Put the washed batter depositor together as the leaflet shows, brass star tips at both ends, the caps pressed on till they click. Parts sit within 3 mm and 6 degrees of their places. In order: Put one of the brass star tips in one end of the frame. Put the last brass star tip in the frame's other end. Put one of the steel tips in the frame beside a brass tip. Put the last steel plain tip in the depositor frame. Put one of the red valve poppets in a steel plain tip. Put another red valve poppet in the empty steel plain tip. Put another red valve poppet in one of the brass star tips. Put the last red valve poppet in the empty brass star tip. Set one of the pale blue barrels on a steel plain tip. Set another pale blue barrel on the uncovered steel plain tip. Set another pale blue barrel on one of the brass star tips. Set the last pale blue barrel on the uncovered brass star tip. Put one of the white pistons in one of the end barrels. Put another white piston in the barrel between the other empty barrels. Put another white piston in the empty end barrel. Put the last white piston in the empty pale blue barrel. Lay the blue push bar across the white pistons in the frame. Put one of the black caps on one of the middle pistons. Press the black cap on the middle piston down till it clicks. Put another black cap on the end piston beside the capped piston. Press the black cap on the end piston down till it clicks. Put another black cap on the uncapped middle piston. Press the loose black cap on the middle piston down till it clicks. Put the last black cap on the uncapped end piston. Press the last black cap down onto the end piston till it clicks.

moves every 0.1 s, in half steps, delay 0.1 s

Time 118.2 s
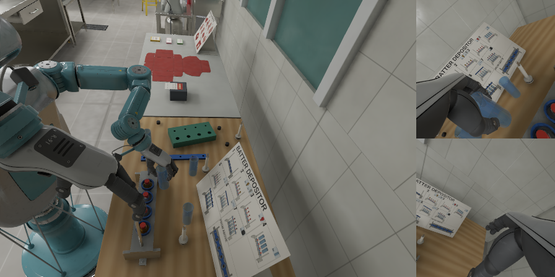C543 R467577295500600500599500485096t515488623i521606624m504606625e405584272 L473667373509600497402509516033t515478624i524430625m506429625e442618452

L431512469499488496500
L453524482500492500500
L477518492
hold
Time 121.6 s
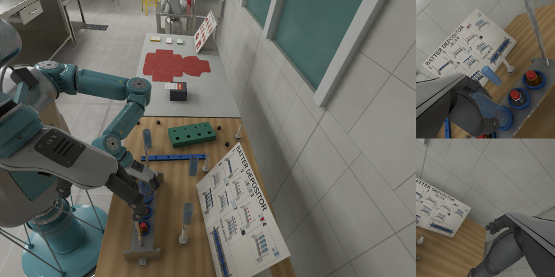C543 R467577295500600500599500485096t515488623i521606624m504606625e405585272 L459679365501600499400501506033t515478624i524430625m506429625e443625440

Li499499500
Lt500501500i500498500m500498500
Lt500502500i500497500m500498500
Lt500503500i500496500m500496500
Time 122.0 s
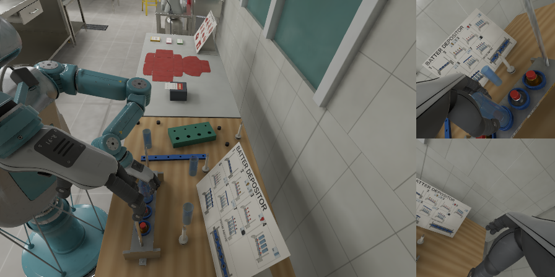C543 R467577295500600500599500485096t515488623i521606624m504606625e405585272 L459679365501600499400501506037t515480624i523428626m506427625e443625440

Lt500505500i500493500m500494500
hold
hold
hold
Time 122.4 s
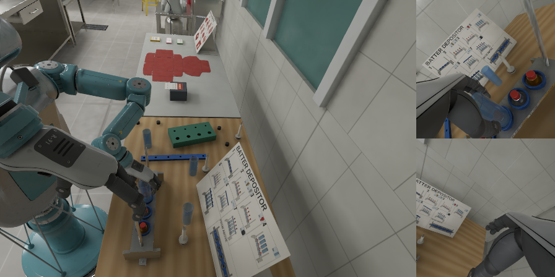C543 R467577295500600500599500485096t515488623i521606624m504606625e405585272 L459679365501600499400501506048t515484624i524422626m506421625e443625440

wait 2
Lt501501500
hold
L500498500
hold
L500482500
L500456500
L501432502
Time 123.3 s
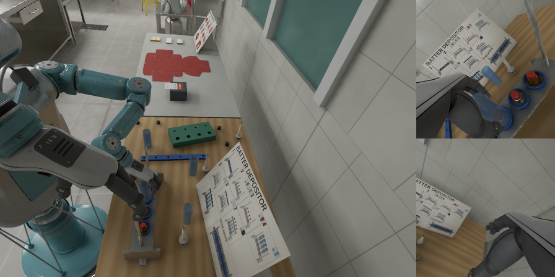C543 R467577295500600500599500485096t515488623i521606624m504606625e405585272 L459678365501600499400501506050t515485624i524421626m506421625e443624440

L502422501m500499500
L511428509501504502500t500503500i500497500m500497500e502456514
L523442523501508502500
L541460543500516500500
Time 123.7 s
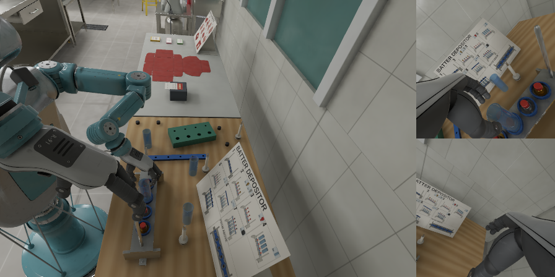C543 R467577295500600500599500485096t515488623i521606624m504606625e405585272 L460663366501600499400501507051t515486624i524420626m506420625e444617442

L558478561500522500500
L566498575500528500500
L564518582500532500500
L553536585502534499500e460514594
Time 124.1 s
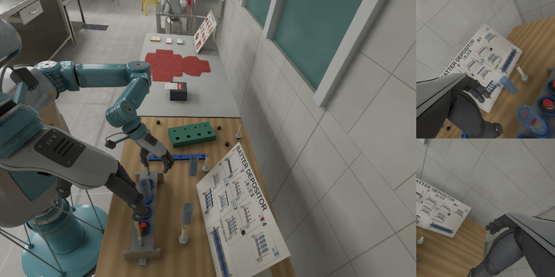C543 R467577295500600500599500485096t515488623i521606624m504606625e405585272 L471657378500600499402501521055t515488624i524418626m506418625e441614457

L542550586502534499500e457516584
L535558584500532500500
L531564581500530500500
L524554570500522500500
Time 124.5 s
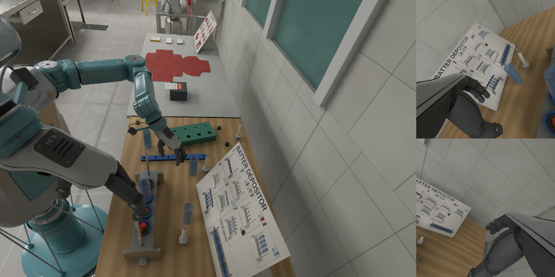C543 R467577295500600500599500485096t515488623i521606624m504606625e405585272 L481667396500600500410500544055t515488624i524418626m506418625e432618475

L516542558502514499500
L508526537502508499500
L502512516
hold
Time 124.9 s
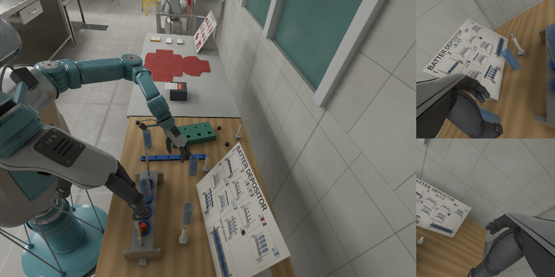C543 R467577295500600500599500485096t515488623i521606624m504606625e405585272 L484676408500600500416500555055t515488624i524418626m506418625e426621483

hold
L519492501
L541486505
L563488512
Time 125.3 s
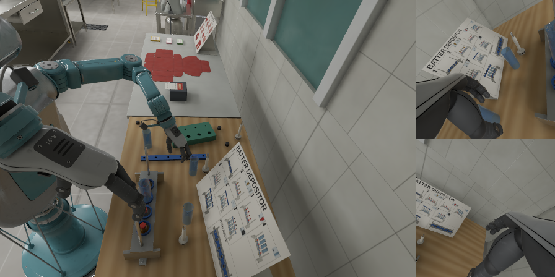C543 R467577295500600500599500485096t515488623i521606624m504606625e405585272 L486676408500600500417500555055t515488624i524418626m506418625e426621483

L573496517498500501500e522494473
L568506521
L553512521
L530512512
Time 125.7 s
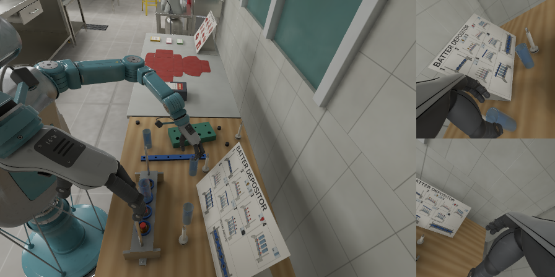C543 R467577295500600500599500485096t515488623i521606624m504606625e405584272 L499675412500600500417500555055t515488624i524418626m506418625e430620478

hold
hold
hold
L501522502
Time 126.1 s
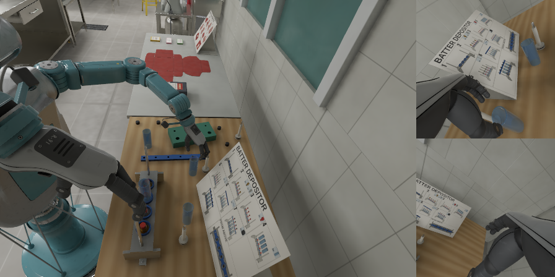C543 R467577295500600500599500485096t515488623i521606624m504606625e405584272 L503676413500600500417500555055t515488624i524418626m506418625e431621476

L500542500
L500558500
L500560500
L500564500
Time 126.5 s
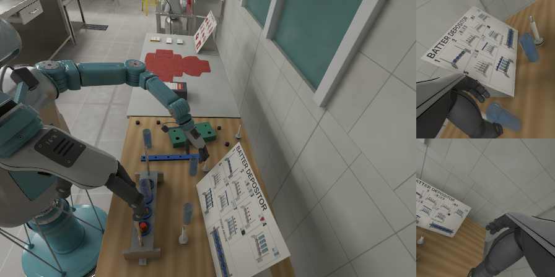C543 R467577295500600500599500485096t515488623i521606624m504606625e405584272 L503684413500600500417500555055t515488624i524418626m506418625e431624475

L499560498t500496500i500503500m500502500
L500544500t500494500i500505500m500505500
L500522500
L500508500t500496500i500505500m500505500
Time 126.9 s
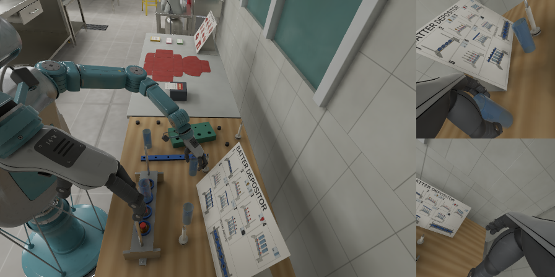C543 R467577295500600500599500485096t515488623i521606624m504606625e405585272 L503696413500600500417500555051t515486624i524420626m506420625e431630474

Lt500496500i500505500m500504500
L500500500502500499500i500505500m500504500
L500500500t500497500i500506500m500504500e502492499
Lt500496500i500506500m500504500
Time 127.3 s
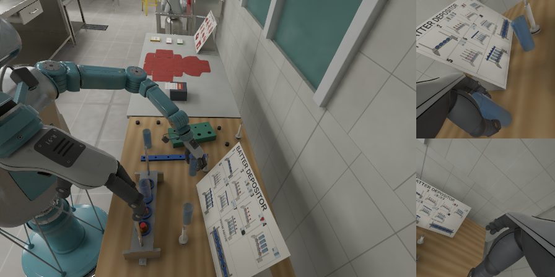C543 R467577295500600500599500485096t515488623i521606624m504606625e405584272 L503697413500600500417500555040t515481624i524426626m506425625e431631473

Li500506500m500504500
Lt500501500i500501499m500504500
L500498500m500504500
L500488500t500496499i500504499m501500500
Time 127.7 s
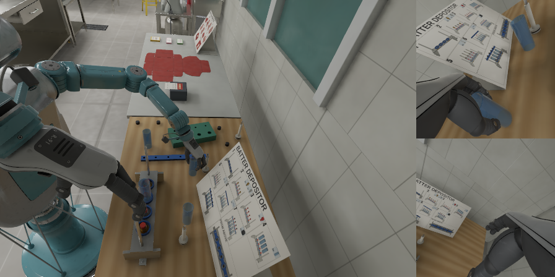C543 R467577295500600500599500485096t515488623i521606624m504606625e405584272 L503697413500600500417500555035t515480625i524430626m506430625e431630473

L500476500t500490498i500506499m500501499
L500468500t500488498
L500468500t501490499m500502499
L501478502i499506499m500503499
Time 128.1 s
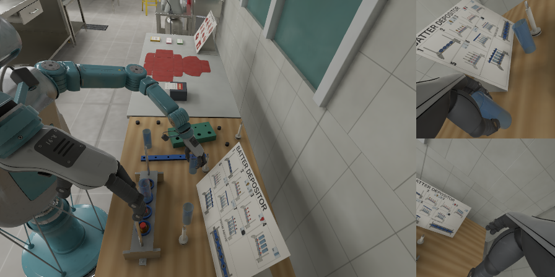C543 R467577295500600500599500485096t515488623i521606624m504606625e405584272 L503692413500600500417500555034t515479624i524431625m506430625e431628474

hold
hold
Lt502491498
L499500498t502490498
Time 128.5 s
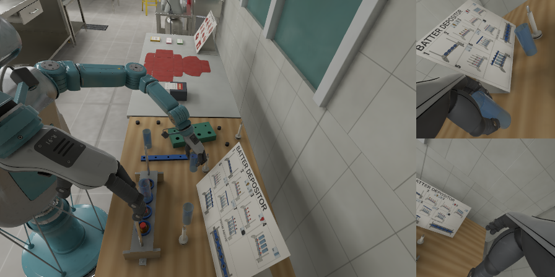C543 R467577295500600500599500485096t515488623i521606624m504606625e405584272 L503690413500600500417500555034t515479624i524431625m506430625e431627475

L497492490498498501500
L493478475498494499500i499507498
L485462454498488499500m500504499
L479450433497482497500t501489498
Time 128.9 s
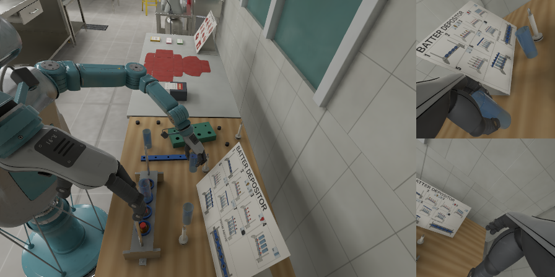C543 R467577295500600500599500485096t515488623i521606624m504606625e405584272 L503688411500600499416501554033t515479624i524431625m506430625e431626474

L476444420495478497500i498508499
L472444412495478497500t502488498e523484463
L467446412495478495500e527482453
L463452411495476495500i499508498e527486447
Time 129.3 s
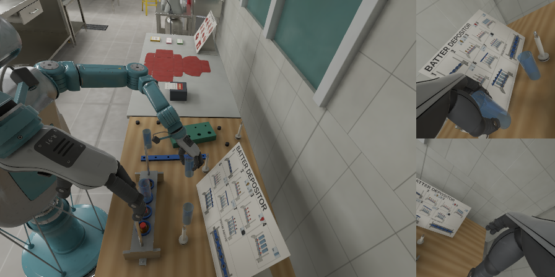C543 R467577295500600500599500485096t515488623i521606624m504606625e405584272 L498677395503600497409504541033t515479624i524431626m506430625e435624469

L456462408495478495500e526492437
L452470408495480497500e526496429
L447476407497480497500e524498421
L443486408497480497500e520502414
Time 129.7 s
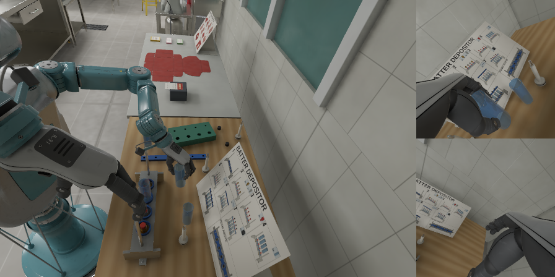C543 R467577295500600500599500485096t515488623i521606624m504606625e405584272 L489668376507600494404508526033t516479624i524431626m506430625e440622456

L440492411497482497500e513504411
L433498415497486497500e507508413
L426504429497488497500e503508420
L423510447499490496500
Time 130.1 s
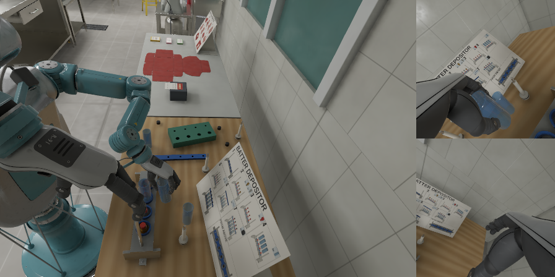C543 R467577295500600500599500485096t515488623i521606624m504606625e405584272 L477666357510599492401511513033t516479624i524431626m506430625e444622438

L430512472499492498500
L438516494500494500500
L458512507
L479506506
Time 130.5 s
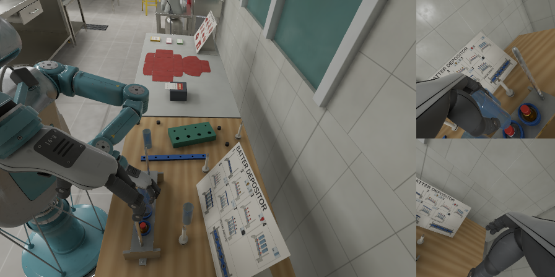C543 R467577295500600500599500485096t515488623i521606624m504606625e405584272 L462668350513599492401513506033t516479624i524431626m506430625e443625428

hold
hold
L502500499
hold
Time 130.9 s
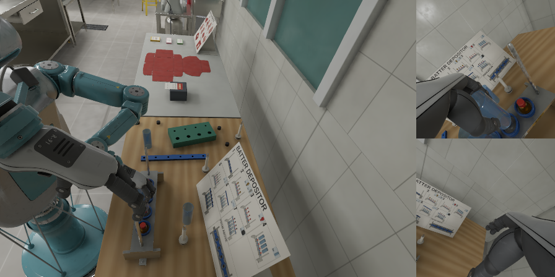C543 R467577295500600500599500485096t515488623i521606624m504606625e405584272 L459669351512599492401513506033t516479624i524431626m506430625e443626428

L500506500
L501510502
L502512501498500499500
L502512501
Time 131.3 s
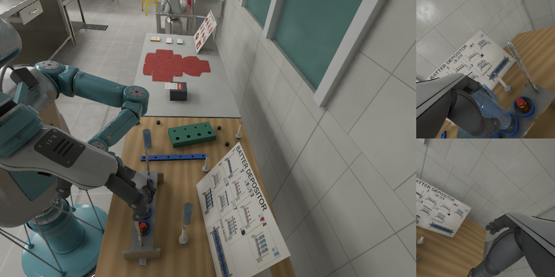C543 R467577295500600500599500485096t515488623i521606624m504606625e405585272 L460671351512599492401513506033t516479624i524431626m506430625e443627428

L500512500
L500512500
L502512499
L502512501499500498500
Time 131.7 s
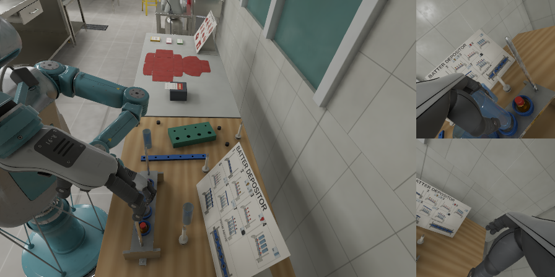C543 R467577295500600500599500485096t515488623i521606624m504606625e405585272 L460673351513599491401513506033t516479624i524431626m506430625e443629429

L502512501e501500502
L500512500e501500502
L500510500e498502501
L496508501e498504501
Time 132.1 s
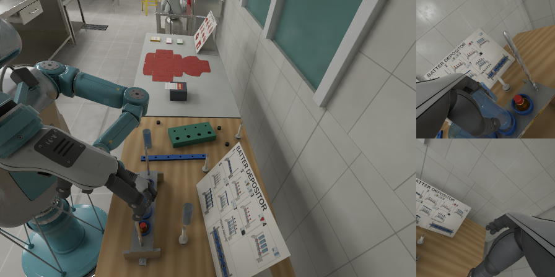C543 R467577295500600500599500485096t515488623i521606624m504606625e405585272 L460676351514599491401514506033t516479624i524431626m506430625e443629429

L496506499
L500506500500500506500
L508504500500500515500
L512504499500500516500
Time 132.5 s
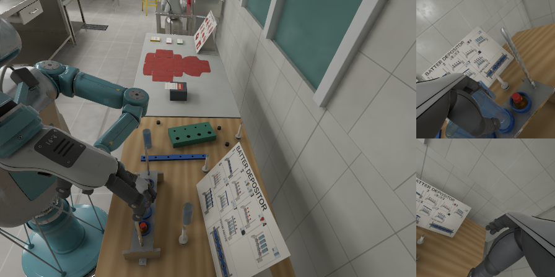C543 R467577295500600500599500485096t515488623i521606624m504606625e405584272 L460677351511599491401511506033t516479624i524431626m506430625e442630429

L512506499500500515500
L508508498501500510500
L504508501
L500506500
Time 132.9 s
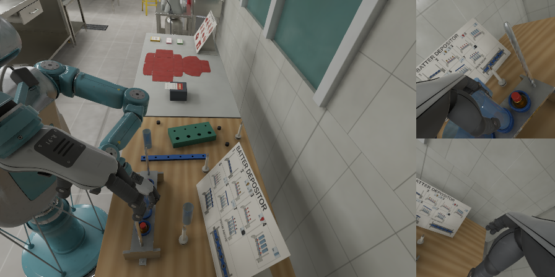C543 R467577295500600500599500485096t515488623i521606624m504606625e405584272 L462679351501600492400502506033t516479624i524431626m506430625e442630430

L500504500
hold
hold
Lt500490498m500503499
Lt500496500i500503500m500501500
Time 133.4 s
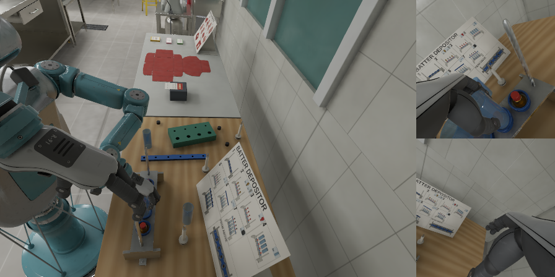C543 R467577295500600500599500485096t515488623i521606624m504606625e405584272 L462679351502600492400502506033t516479624i524431626m506430625e442631430

Lt500501500i500499500m500499500
hold
Lt501501500i500498500m500498500
Lt500502500i500498500m500497500
Lt500504500i500495500m500495500
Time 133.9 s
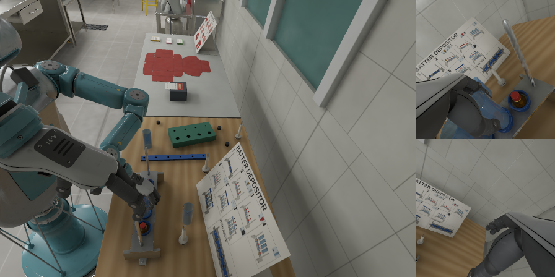C543 R467577295500600500599500485096t515488623i521606624m504606625e405584272 L462679351502600492400502506037t515481624i524429626m506429625e442631430

Lt500507500i500491500m500493500
Lt500504500
Li500496499
hold
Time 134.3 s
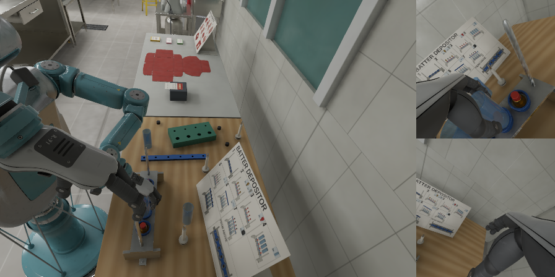C543 R467577295500600500599500485096t515488623i521606624m504606625e405584272 L462679351502600492400502506049t515486625i524422626m507422625e442631430

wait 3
L500498500
hold
L500496500
L500478500
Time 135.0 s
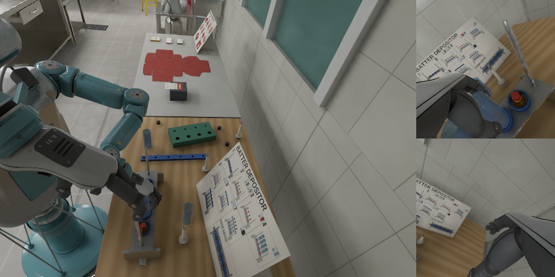C543 R467577295500600500599500485096t515488623i521606624m504606625e405584272 L462679351502600492400502506050t515486624i524421625m507421625e442631430

L500450500
L501426502e509456502
L502414506500502500500t500501500i500498500m500498500
L509416525500508500500t500502500i500497500m500497500
